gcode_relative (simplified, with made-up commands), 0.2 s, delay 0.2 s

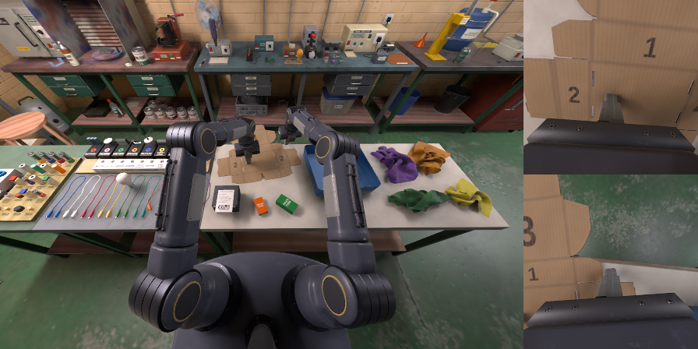R 736 -132 32, 27 5 -96, 19 -98 0, 0. L 614 67 14, 2 -1 -100, 19 -98 1, 0. Base. Head 0 54. Camera 45 0 691, 59 0 -81, 0 -100 0

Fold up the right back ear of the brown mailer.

T1 G91 G1 X0.0 Y0.0 Z0.0 A0.0 B0.0 C0.0 S1.4
T2 G91 G1 X0.0 Y0.0 Z0.0 A0.0 B0.0 C0.0 S0.4
